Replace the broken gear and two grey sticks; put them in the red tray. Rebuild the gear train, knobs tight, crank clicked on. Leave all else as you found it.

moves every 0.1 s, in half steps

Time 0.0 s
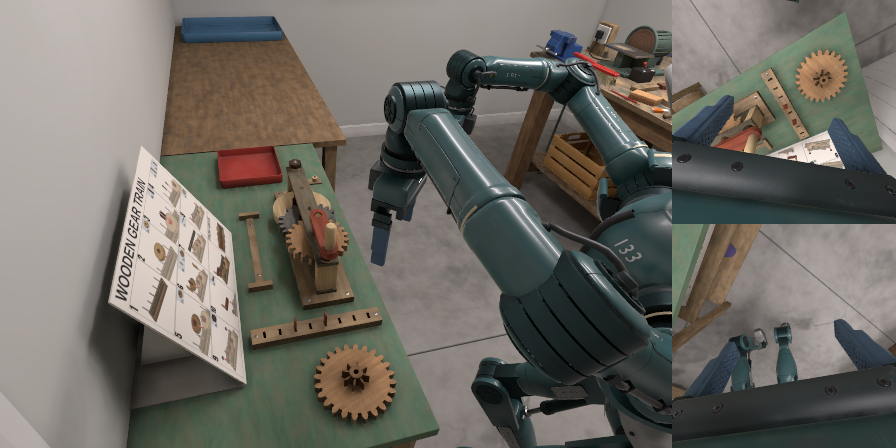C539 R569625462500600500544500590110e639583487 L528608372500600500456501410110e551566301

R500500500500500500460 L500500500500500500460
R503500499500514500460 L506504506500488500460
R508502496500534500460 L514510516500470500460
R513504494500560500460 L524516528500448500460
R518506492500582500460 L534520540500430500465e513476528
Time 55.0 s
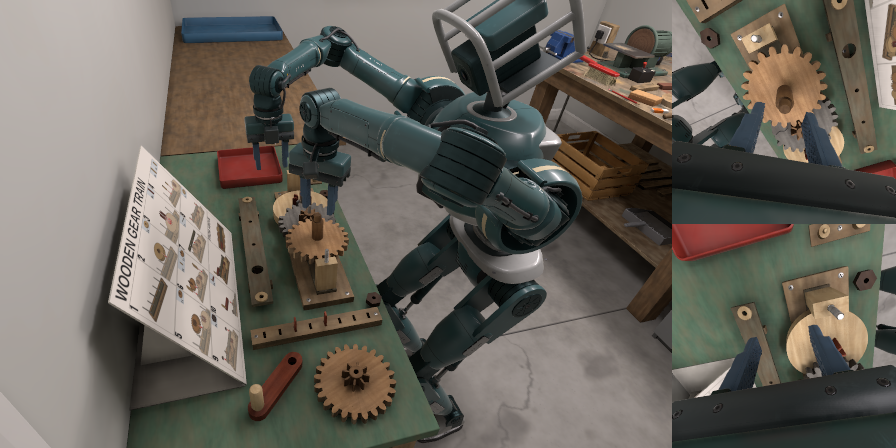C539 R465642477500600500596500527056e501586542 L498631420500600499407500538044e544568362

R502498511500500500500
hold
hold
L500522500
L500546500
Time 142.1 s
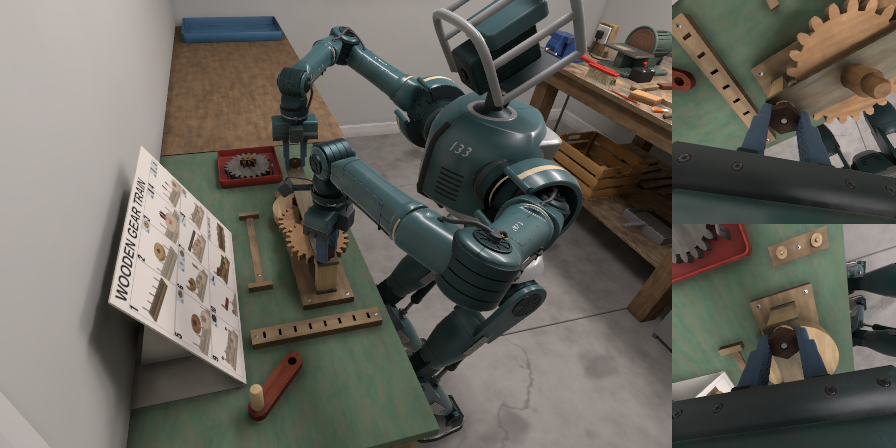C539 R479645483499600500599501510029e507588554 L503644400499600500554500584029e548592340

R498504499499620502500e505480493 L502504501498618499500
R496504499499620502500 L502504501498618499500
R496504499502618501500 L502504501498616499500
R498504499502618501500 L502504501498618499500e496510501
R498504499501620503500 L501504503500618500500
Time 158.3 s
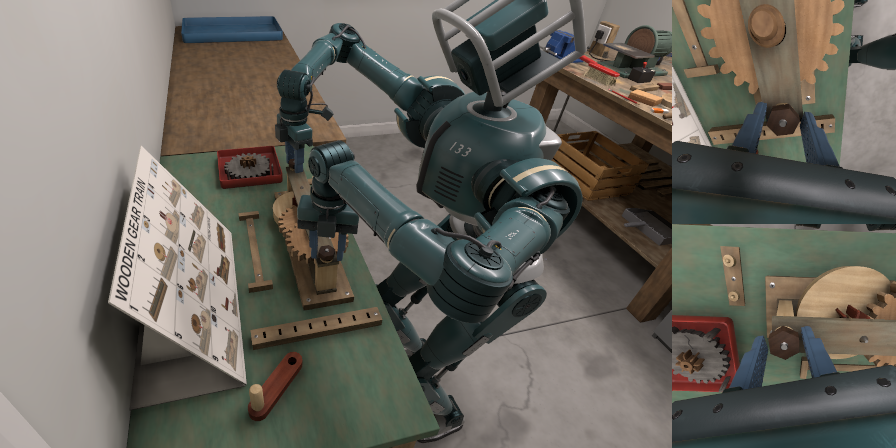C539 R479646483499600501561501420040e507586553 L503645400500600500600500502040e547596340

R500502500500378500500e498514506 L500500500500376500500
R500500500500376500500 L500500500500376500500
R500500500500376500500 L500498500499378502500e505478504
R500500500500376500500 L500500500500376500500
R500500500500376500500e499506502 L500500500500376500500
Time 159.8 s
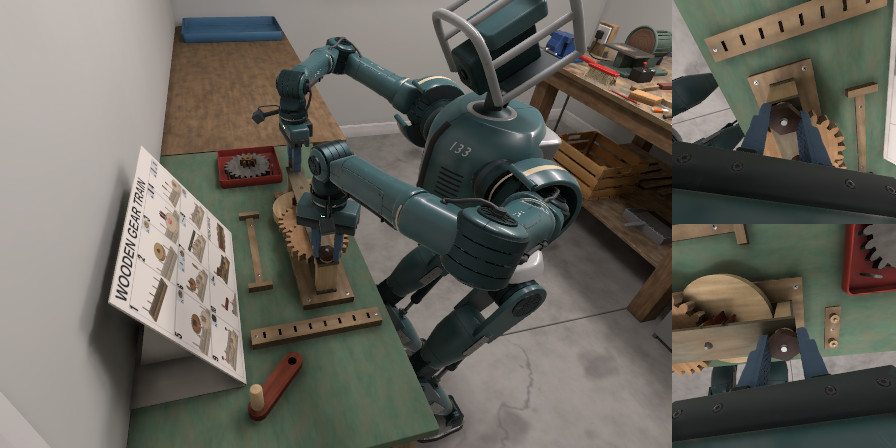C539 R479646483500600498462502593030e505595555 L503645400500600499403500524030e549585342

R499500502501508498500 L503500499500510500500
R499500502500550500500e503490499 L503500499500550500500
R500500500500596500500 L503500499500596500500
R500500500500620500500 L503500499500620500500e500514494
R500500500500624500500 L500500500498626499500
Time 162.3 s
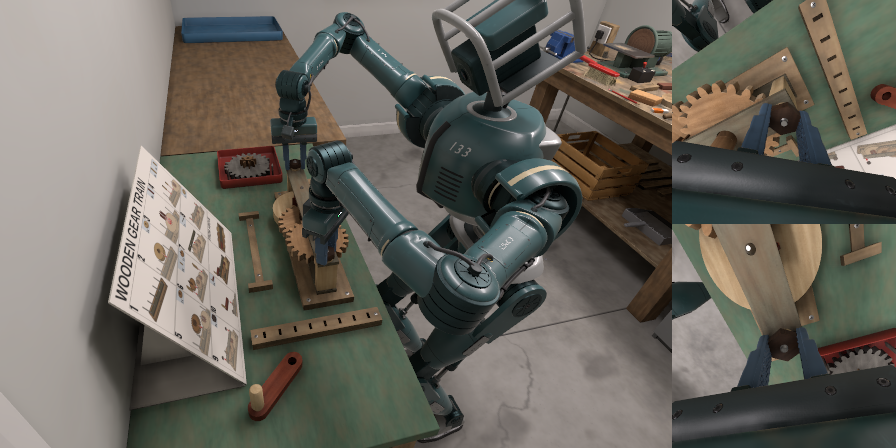C539 R479646483501600500402501482029e510579551 L503645400501600500456500410029e545603340

R499500502501552498500 L504502499500552500500
R499500502 L504502499500520500500
hold
hold
R499500502500500500511 L504502499500498500511
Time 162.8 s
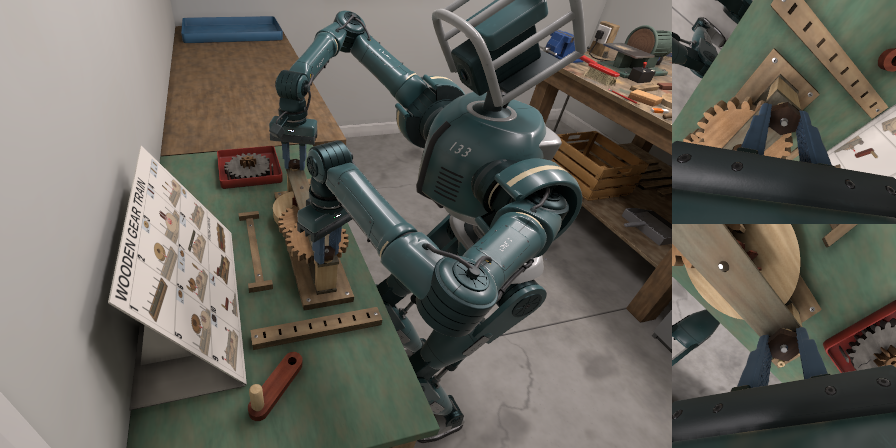C539 R479646483501600499401501514029e510578551 L503645400500600500429500429029e545604340

hold
hold
hold
R500500500501490498500 L500500500500492500500
R500500500501450498500 L500498500500450500500e502488501
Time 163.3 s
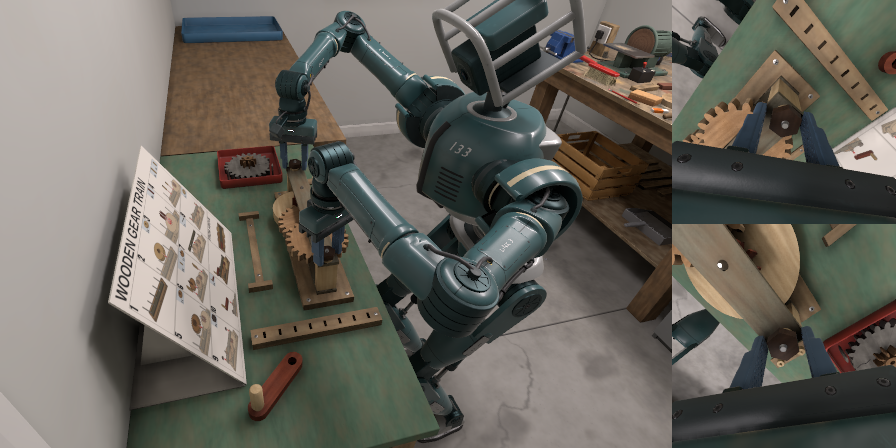C539 R479646483501600500401501511040e510578551 L503645400501600500431500427040e545604340

R500500500500406500500 L500498500500406500500
R500500500500382500500e495510502 L500500500500382500500
R500500500500376500500 L499500502500376500500
R500500500502374501500 L500500500500376500500
R499502502500376500500 L500500500500376500500e504484499
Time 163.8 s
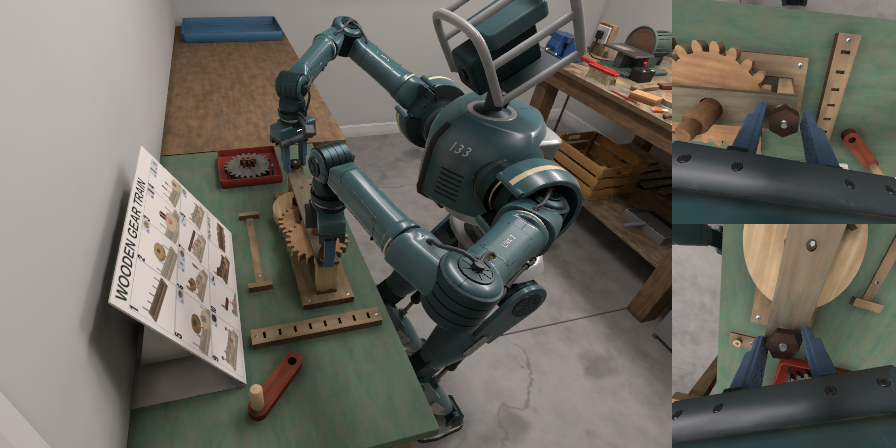C539 R479646483501600501436502423040e508582551 L503645400500600500523500403040e546601340

R499500502500376500500 L500500500500376500500
R500500500500376500500 L500500500500376500500
R500500500500376500500e498512506 L500500500500376500500e504486499
R500500500500376500500 L498500499500376500500
R498498499498376499500 L500500500500376500500
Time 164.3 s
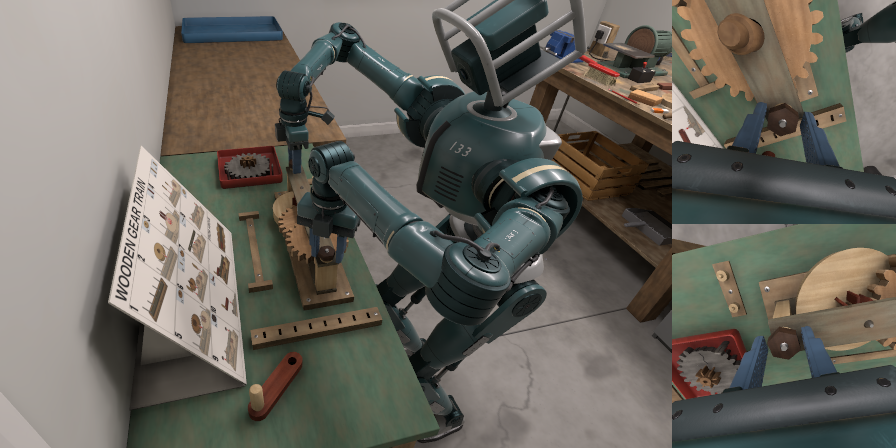C539 R479646483499600501542502409040e507586553 L503645400500600500598500479040e547597340

R498500499500376500500e498512506 L500500500500376500500e506484500
R500502500500376500500 L500500500499376502500
R500500500500376500500 L500500500499376502500
R500500500500376500500e499512504 L500500500500376500500e504484501
R500500500500378500500 L500500500502376501500
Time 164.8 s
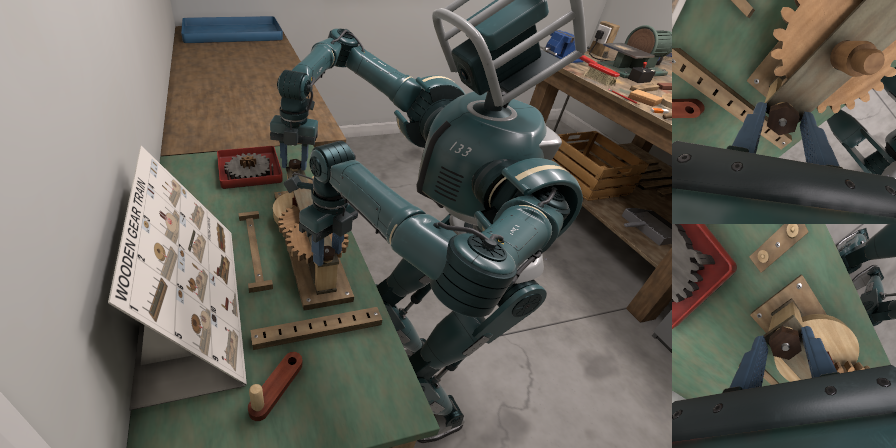C539 R478646483498600500600502498040e506590554 L503645400500600500561501579040e548593340

R500500500500376500500 L500498500502376501500
R500500500500376500500e497512501 L500500500500376500500e502480505
R500500500500376500500 L498500499500376500500
R500500500500376500500 L500500500500376500500
R500502500501376498500e496508499 L500500500500376500500e504480506
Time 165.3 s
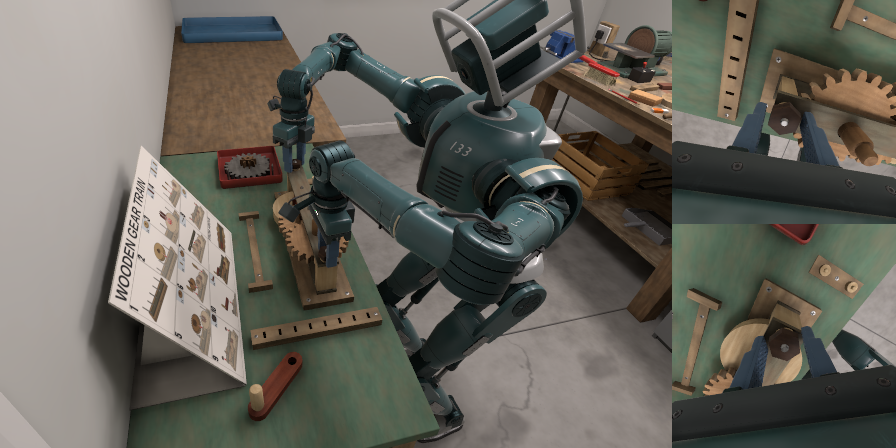C539 R479646483499600498545502589040e506593555 L503645400500600500455500589040e549589341

R500500500502378501500 L500500500500380500500
R500500500500392500500 L500498500500394500500
R502500501500414500478 L500500500500412500478
R500500500500450500500 L500500500500448500500
R500500500500480500500
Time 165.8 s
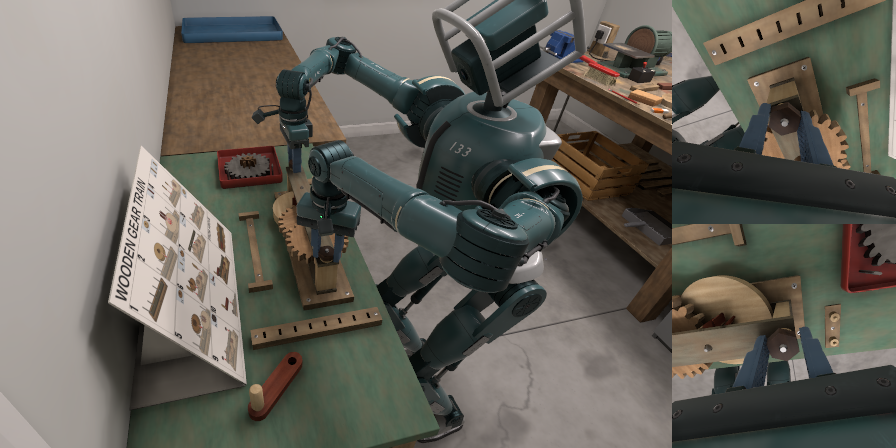C539 R479646483501600498464502593032e505595555 L503645400500600499403500526030e549585342

hold
hold
hold
R499500502500510500500 L503500499500508500500
R499500502500550500500e503490499 L503500499500548500500
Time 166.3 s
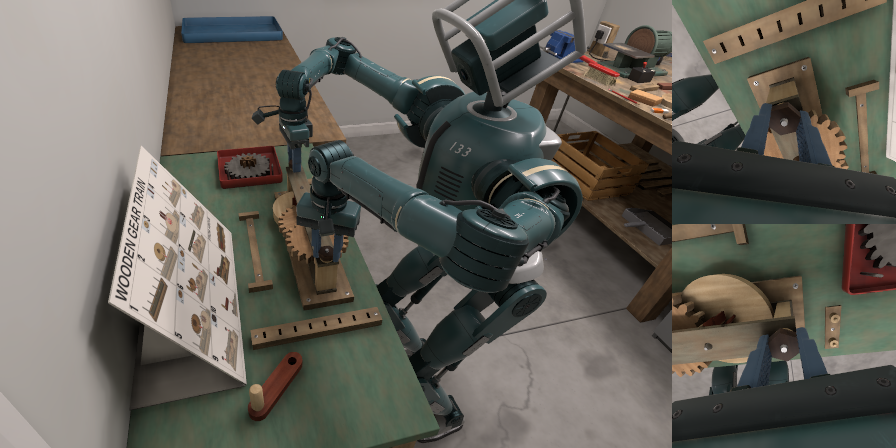C539 R479646483501600498467502594029e505596555 L503645400500600500405500530029e549585342

R499500502500592500500 L503500499500594500500
R500500500500614500500 L503500499498618499500e497514497
R500500500500620500500 L500500500498622499500
R500500500500620500500e503486497 L500500500498622499500
R498500499500618500500 L500500500500622500500
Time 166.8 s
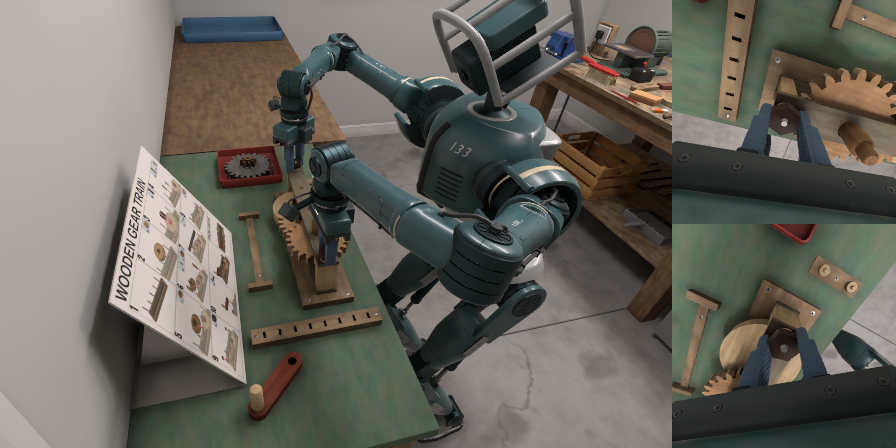C539 R479646483499600499564502577029e506593555 L503645400499600500478500597029e549589341

R498500499500618500500 L500500500498622499500
R498500499500618500500e501486496 L500500500498620499500
R498500499500618500500 L501500503500620500500
R498500499500618500500 L501500503500620500500e496510501
R498500499500620500500 L501500503500622500500
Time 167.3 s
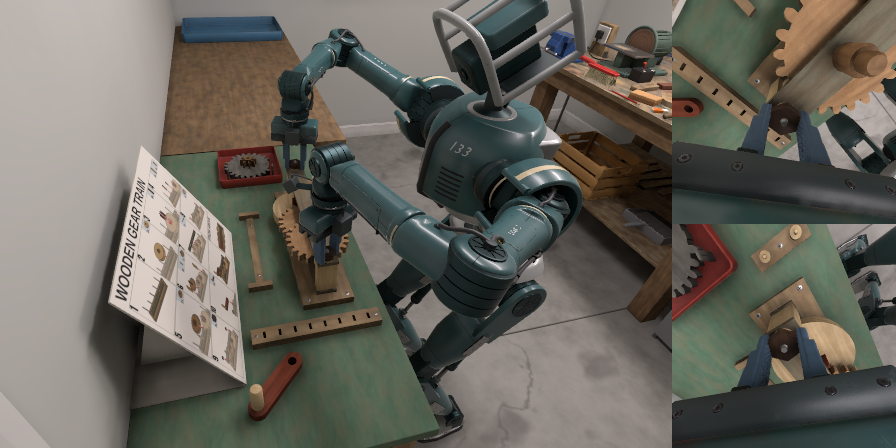C539 R479646483499600500598501482029e506590554 L503645400500600500576500565029e548594340

R496500499500620500500e501484492 L501500503500622500500
R496500499500618500500 L501500503500620500500
R496500499499618502500 L501500503500620500500
R496500499499618502500e503482492 L503500503500622500500
R496500499499620502500 L503500503500622500500
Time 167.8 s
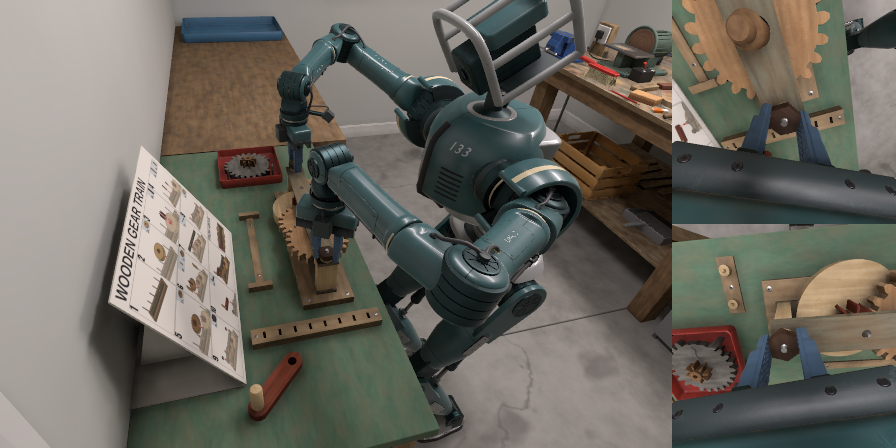C539 R479646483500600501531501405029e507586553 L503645400500600501593500462029e547598339

R496500501501620503500 L503500503500620500500e498508499
R496500501502616501500 L503500503500616500500
R496500501502592501500 L504500501500596500500
R496500501502566501500 L504500501500570500500
R496500501502538501500 L504500501500540500500
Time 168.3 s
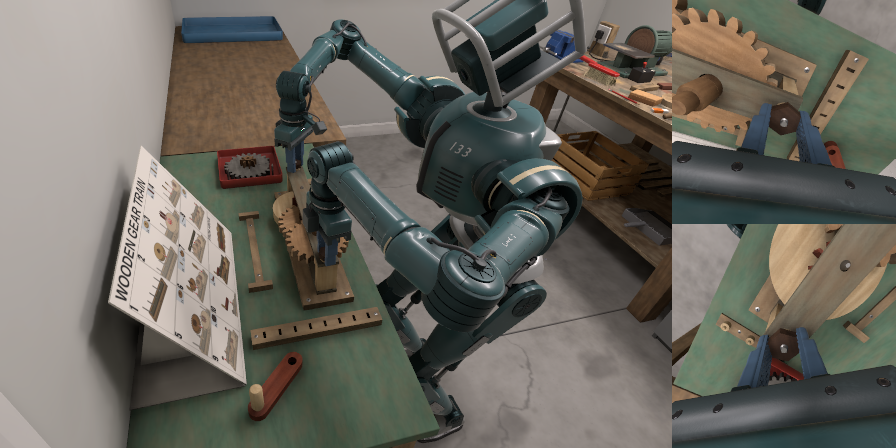C539 R479647483501600501454501411029e508584552 L503645400500600500537500407030e546601340

hold
hold
hold
R496500501502534501500e503488497 L504500501501532498500
R496500501502558501500 L504500501501558498500
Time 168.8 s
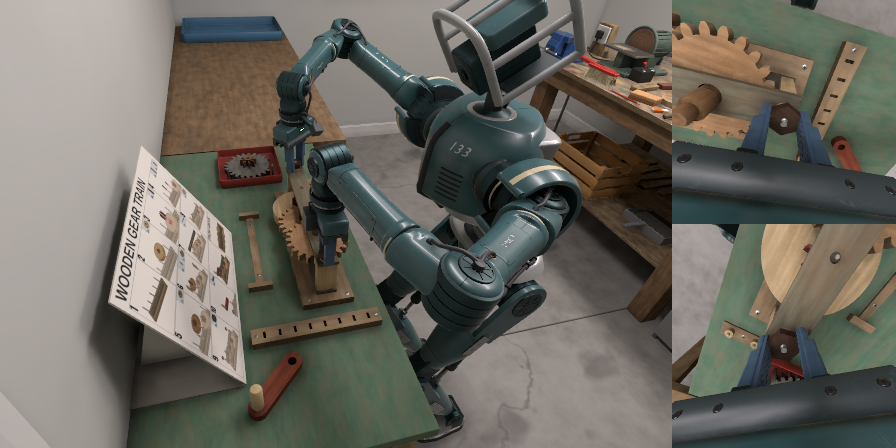C539 R479647483501600501441501419029e508583552 L503645400500600500523500403030e546601339

R496500501502548501500 L504500501501548498500
hold
hold
hold
R497500501500524500500 L504500501500524500500
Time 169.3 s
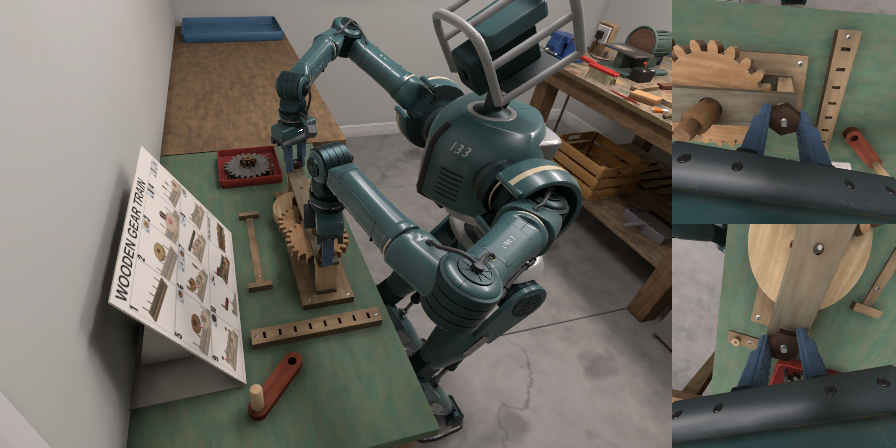C539 R479647483501600501431502428029e508582551 L503645400500600500509500400030e546602340

R497500501500538500500 L504500501500538500500
R497500501502532501500 L504500501500532500500
R497500503502518501500
hold
hold
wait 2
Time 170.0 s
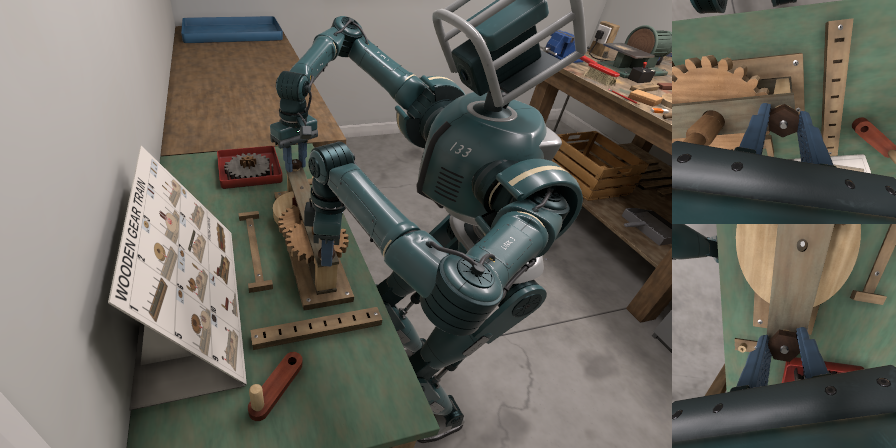C539 R479647483501600501421501439030e508581551 L503645400500600500494500400032e546602339

hold
hold
R495500502502506501513 L499500504500504500512
hold
L499500502
hold
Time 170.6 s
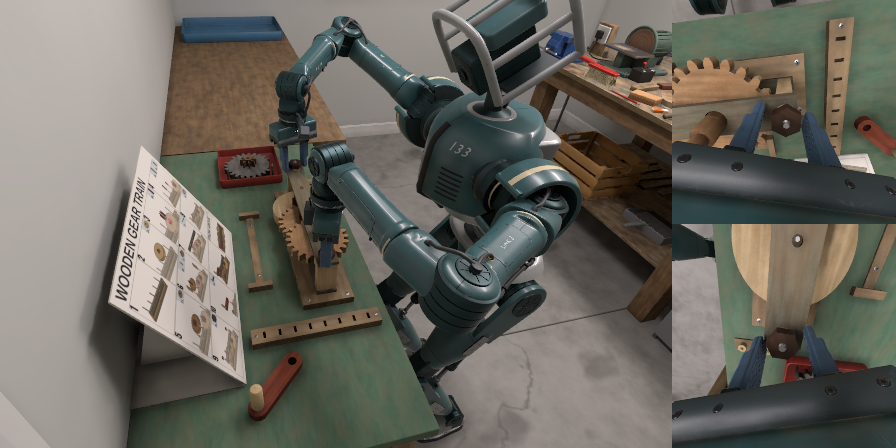C539 R479647483501600501419502441043e508581551 L503645400500600500492500400044e545602340

R501486503500500500500 L501488498
R501462504500496500500 L501464498e501478504
R498442518500482500500 L497450490500492500508e506470502
R494436540498460499500 L491454473500480500500
R488440564498438499500 L482476451501464498500
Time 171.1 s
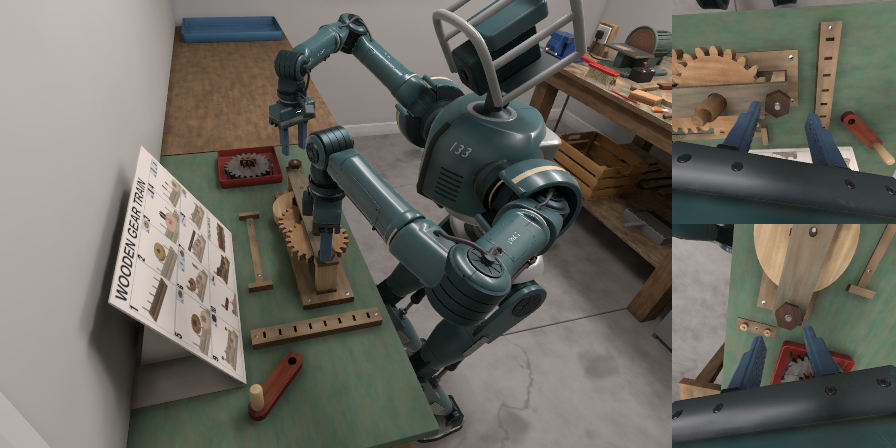C539 R478635489501600501433501426043e512580554 L502636396500600500501500400052e547598339

R485448582500420500500e535518549 L475506429501448498500
R484454592500410500500e537522550 L470534413498438499500
R484456592500408500500 L470554406497434501500
R486464580500420500500 L469564408500436500500
R490474558500440500500 L471568411500436500500
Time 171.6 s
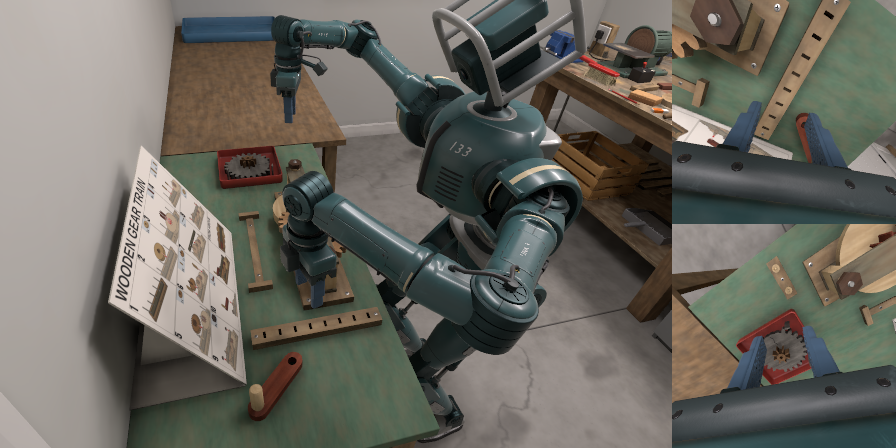C539 R474623511500600500500500400043e520586566 L494647374501600501555501416052e555603333

R494484534500464500500 L471568415499438502500
R496494516500484500500 L472566418497440501500
L477556430498450499500
L483542447500462500500
L490526469499478502500
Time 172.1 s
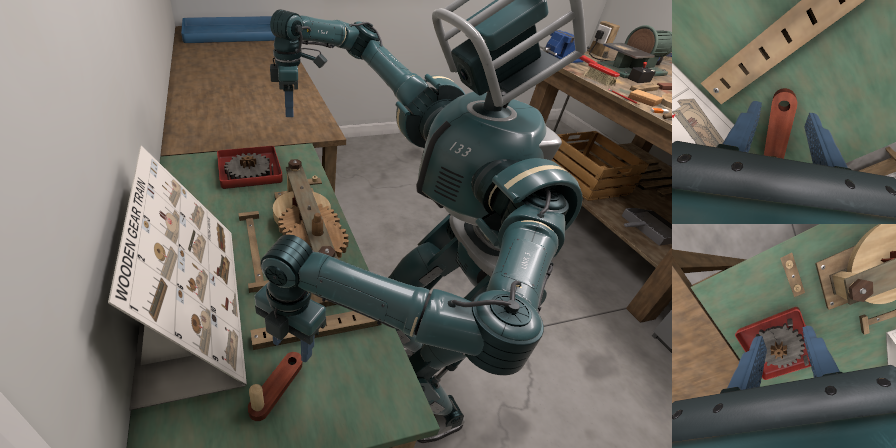C539 R473622514500600500512500401043e521588568 L488662356500600501586500449052e558610330

L497510486
hold
L499498502500500500500
hold
hold
L498524499
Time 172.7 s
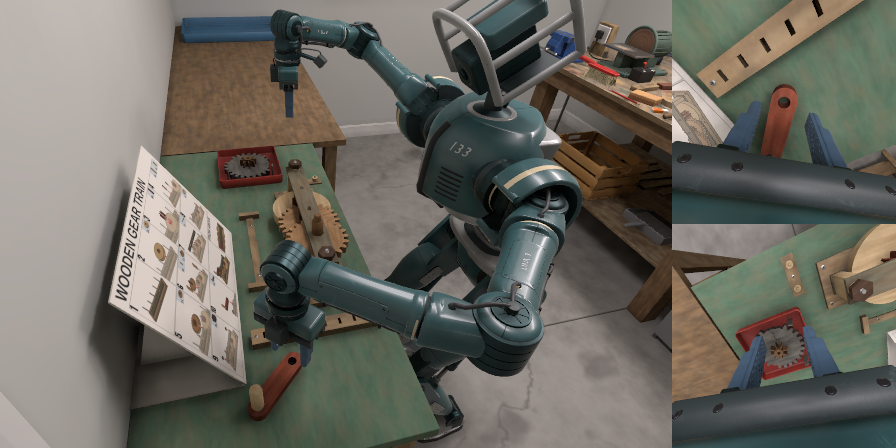C539 R473622514500600500512500401043e521588568 L488662355500600501587501451052e558610330

L497546497
L497552497
L499540497
L502522501
hold
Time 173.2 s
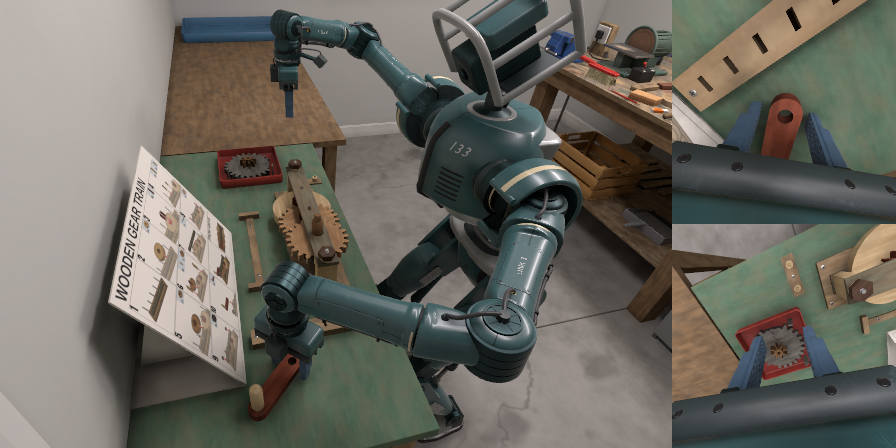C539 R473622514500600500512500401043e521588568 L487672355500600501587500450052e558614330

L500500500
L500500500499500502470
hold
L500500500500500500500
hold
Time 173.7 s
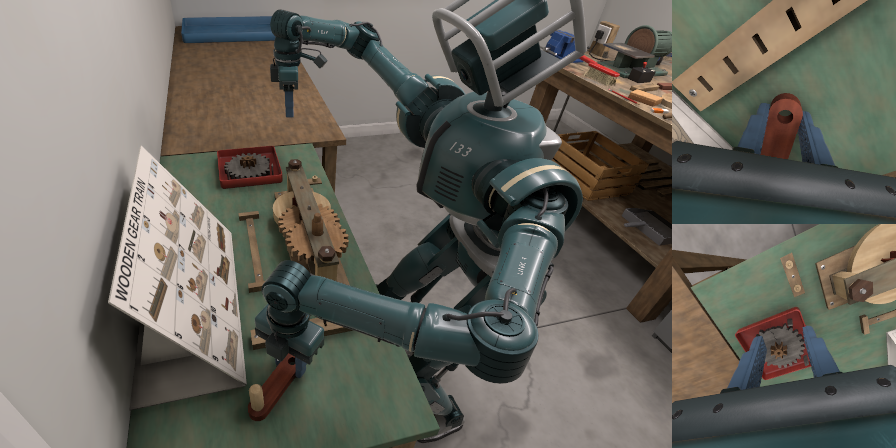C539 R473622514500600500512500401043e521588568 L487672355499600501587501451034e558614330

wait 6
L501500498
Le501492498
hold
hold
hold
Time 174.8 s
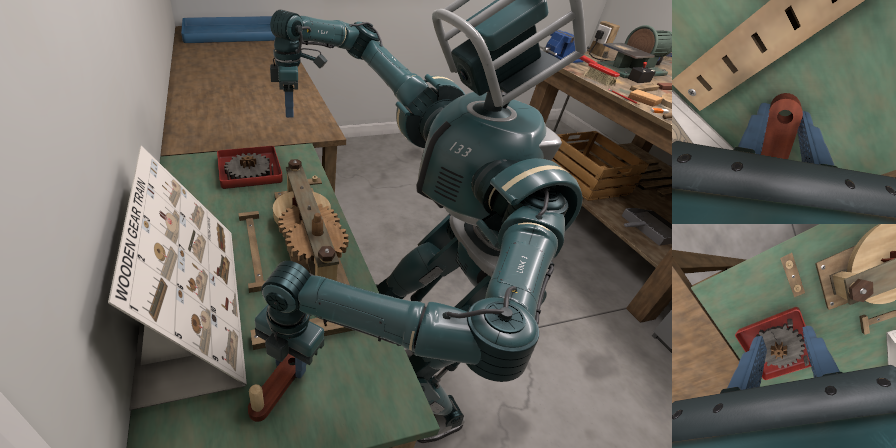C539 R473622514500600500512500401043e521588568 L488672355499600501587501450033e558613330

L499474508500498500500
L501448520500492500500
L506428549500482500500
L511422576500474500500
L513420592500468500500
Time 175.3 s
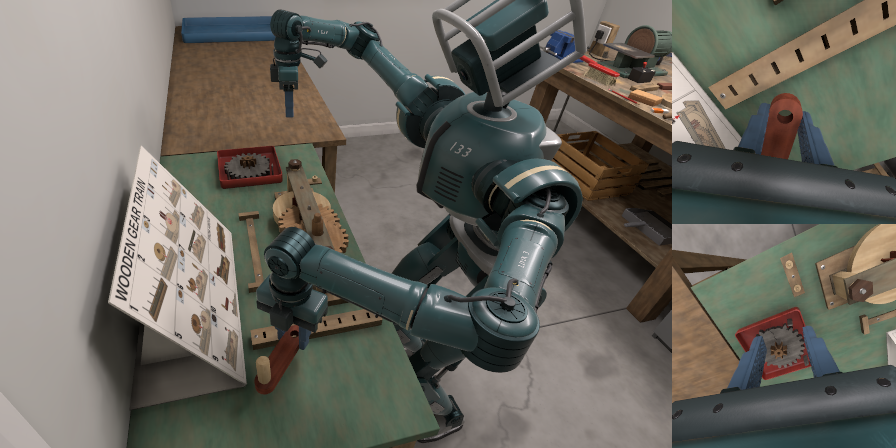C539 R473622514500600500512500401043e521588568 L489659364499600501592501461033e556608331

L516422597500466500500
L517424600500466500500
L517426600501466498500e462456535
L516430602503464499500e459452543
R500500500 L518436604502462501500e460454547
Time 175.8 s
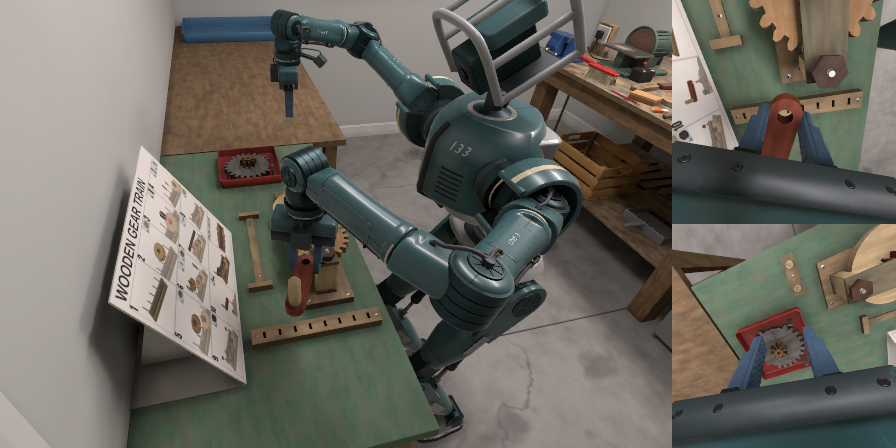C539 R473622514500600500512500401043e521588568 L493639390500600500600500491033e547598339

L518442609500460500500e457456555
L518448609500462500500e456456563
L517464595500466500500e465464555
L513484577502472501500
L506510547503482499500
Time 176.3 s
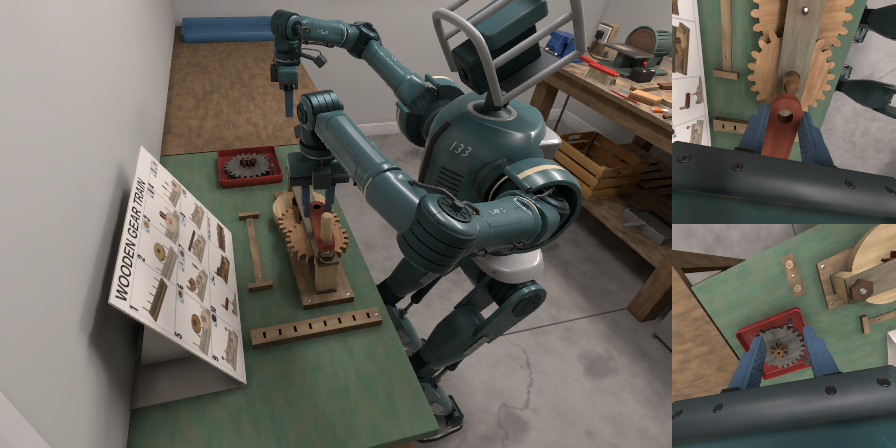C539 R473622514500600500512500401043e521588568 L497629415499600500597501523033e537588353

L503528522501492498500
L502526507
hold
hold
hold
L498500499
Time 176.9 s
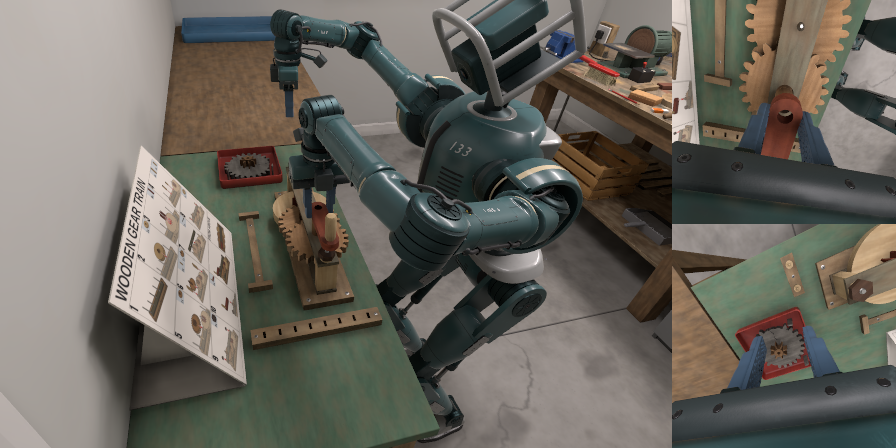C539 R473622514500600500512500401043e521588568 L498633418500600500596500526033e535589355

L498502499499498502500
L498504499
L501506498
L500508500
L500508500
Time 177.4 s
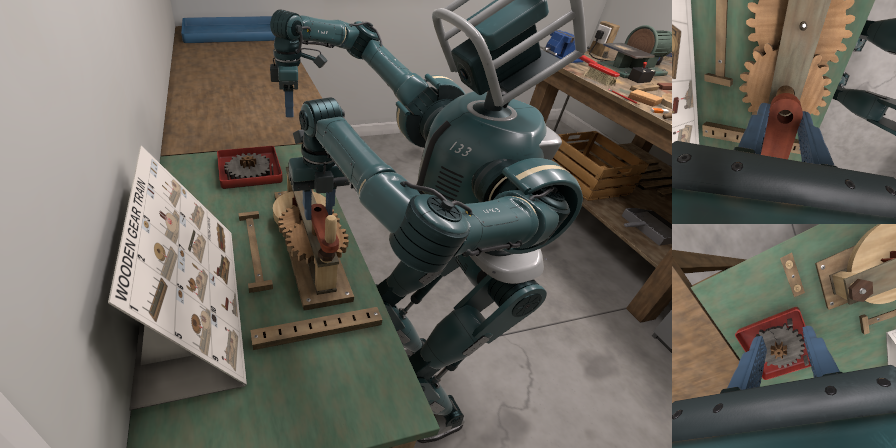C539 R473622514500600500512500401043e521588568 L498634418499600500596501527033e535590354

hold
L500502500
hold
hold
L500506500
L500514500
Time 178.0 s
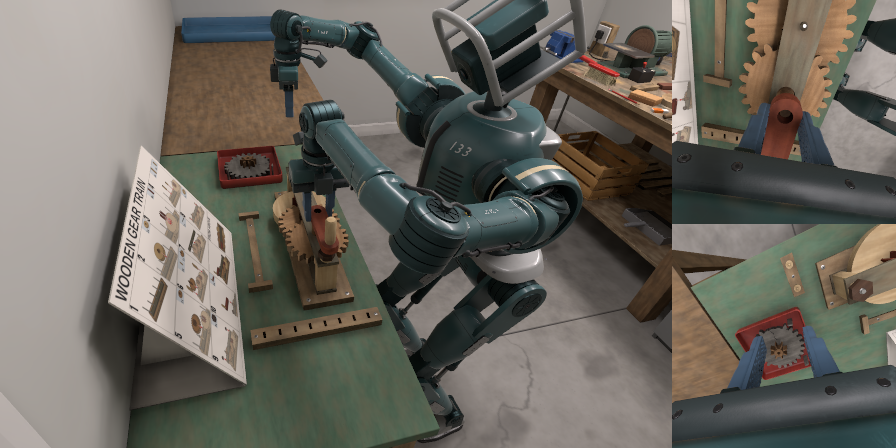C539 R473622514500600500512500401043e521588568 L498635418499600500596501527033e535590354

L500520500
L500520500
L501522498
L501528498
hold
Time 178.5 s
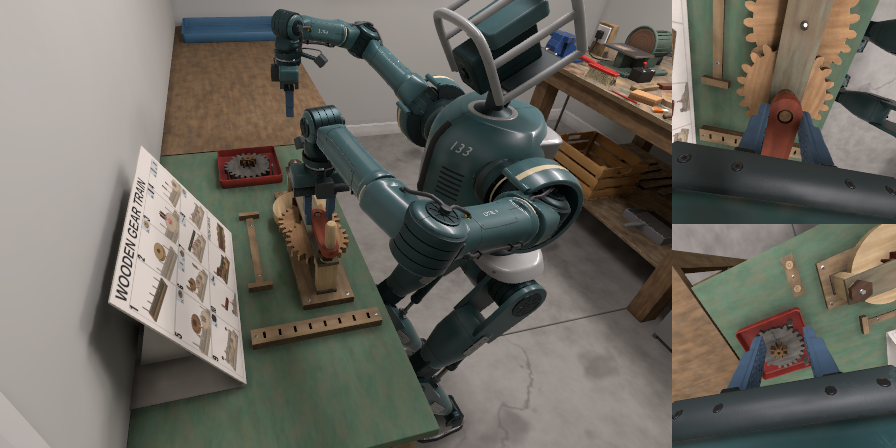C539 R473622514500600500512500401043e521588568 L498637418499600500596501527033e535592354

hold
L499518497
L499508497
L500500500
L500492500
hold
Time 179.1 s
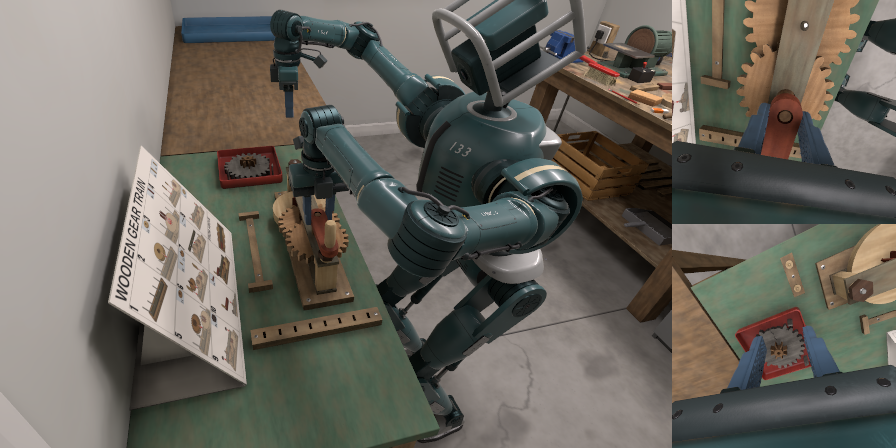C539 R473622514500600500512500401043e521588568 L498637418500600500596500527033e535591354

L500492500
hold
hold
hold
hold
L500504500
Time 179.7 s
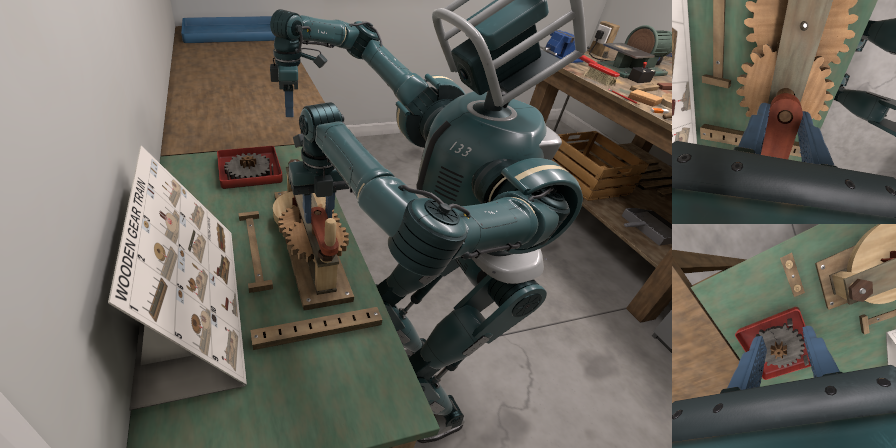C539 R473622514500600500512500401043e521588568 L498636418500600500596500527033e535591354

L500508500500500500519
hold
hold
hold
L501496498
